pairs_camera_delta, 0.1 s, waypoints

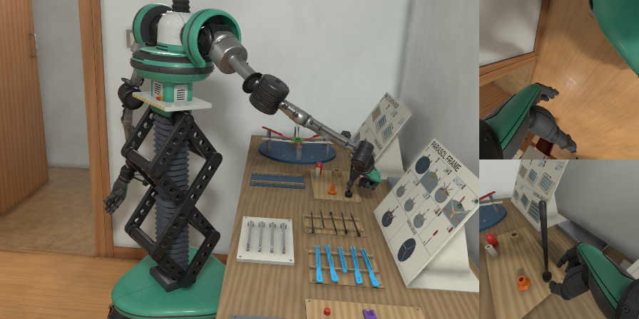R 392 88 1632, -30 66 69, 86 -12 49, 19, tips 15 23 124, 16 70 125, 6 44 74, -10 40 66, -21 39 60. L -591 211 2172, -61 67 -42, 4 -51 -86, 96, tips 15 12 123, 21 -106 124, 4 -106 125, -13 -107 122, -28 -104 102. Base. Camera 1426, 4 -94 -33

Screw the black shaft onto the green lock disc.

R: position x=-14 y=+2 z=+21 rotation rx=+0.0 ry=+0.0 rz=-0.1 grip=-1 thumb thumb_x=+0 thumb_y=-1 thumb_z=+0 index index_x=+0 index_y=+0 index_z=+0 middle middle_x=+0 middle_y=+0 middle_z=+0 ring ring_x=+0 ring_y=+0 ring_z=+0 little little_x=+0 little_y=+0 little_z=+0 | L: position x=+0 y=+0 z=+0 thumb thumb_x=+0 thumb_y=+0 thumb_z=+0 | base forward=+0 left=+0 turn_left=+0.0
